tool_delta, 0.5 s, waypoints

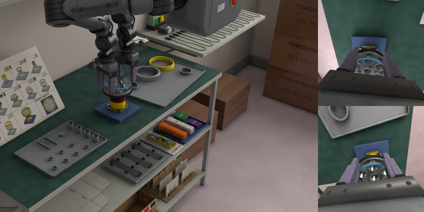R -102 972 1818, 1 100 1, 81 -1 -58, 60. L -185 973 1718, -1 100 -1, -72 0 70, 60. Base. Camera 1125, 2 53 85, 100 -4 0

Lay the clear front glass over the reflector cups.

R496497508501498500499 L497500509500499501499
